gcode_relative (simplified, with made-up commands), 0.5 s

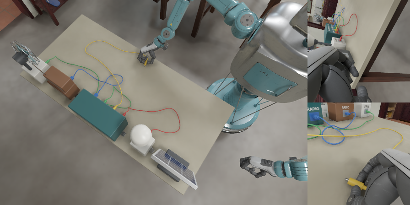R 353 -605 757, 52 24 -82, 41 -91 0, 3, tips 18 33 106, 19 57 108, 6 43 74. L 585 125 866, 45 0 -89, 0 100 0, 12, tips 17 -28 106, 17 -66 107, 6 -43 74. Base. Camera 854 -212 1841, -29 -18 -94, -57 82 1

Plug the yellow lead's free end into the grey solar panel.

T1 G91 G1 X0.7 Y-0.5 Z32.1 A-0.2 B-0.1 C-0.1 S0.0
T1 M100 (thumb) 0.0 5.1 -0.9
T1 M100 (index) 1.2 -3.8 -2.5
T1 M100 (middle) 0.1 -0.3 -5.1
T2 G91 G1 X0.0 Y0.0 Z0.0 A0.0 B0.0 C0.0 S12.3
